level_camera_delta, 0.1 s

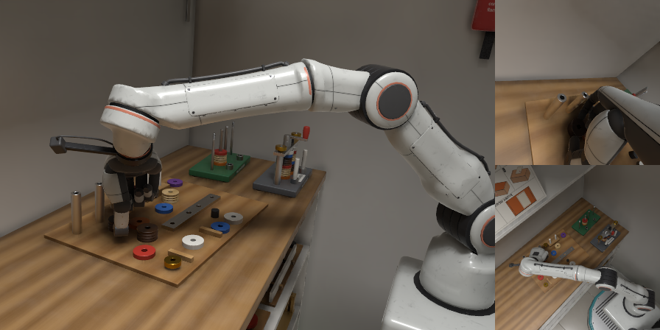R -219 402 765, 0 100 0, -28 0 96, 24, tips 24 35 154, 24 99 157, 9 62 105, -14 57 94, -30 55 85. Base. Camera 1276, 3 31 95, 100 -9 0

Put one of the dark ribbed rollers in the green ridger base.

R500500500500500500495t500505500i500496499m500500500r500500499l500500500 B500500500
